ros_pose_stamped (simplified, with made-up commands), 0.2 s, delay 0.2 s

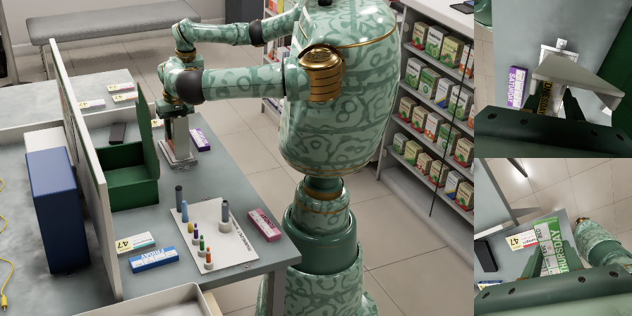R 482 -240 122, 0 0 -100, -93 -38 0, 39. L 473 -14 84, -1 1 -100, 87 49 0, 39. Base. Camera 81 1521 1023, 11 -83 -55, -99 -13 1
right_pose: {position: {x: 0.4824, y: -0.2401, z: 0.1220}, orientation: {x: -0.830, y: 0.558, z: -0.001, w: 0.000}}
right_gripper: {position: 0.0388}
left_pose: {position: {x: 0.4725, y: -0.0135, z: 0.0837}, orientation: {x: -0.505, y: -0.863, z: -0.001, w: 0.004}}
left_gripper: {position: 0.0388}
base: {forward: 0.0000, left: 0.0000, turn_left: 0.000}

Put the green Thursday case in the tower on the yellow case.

right_pose: {position: {x: 0.4823, y: -0.2399, z: 0.1221}, orientation: {x: -0.830, y: 0.558, z: -0.001, w: 0.000}}
right_gripper: {position: 0.0290}
left_pose: {position: {x: 0.4720, y: -0.0138, z: 0.0792}, orientation: {x: -0.505, y: -0.863, z: -0.001, w: 0.003}}
left_gripper: {position: 0.0290}
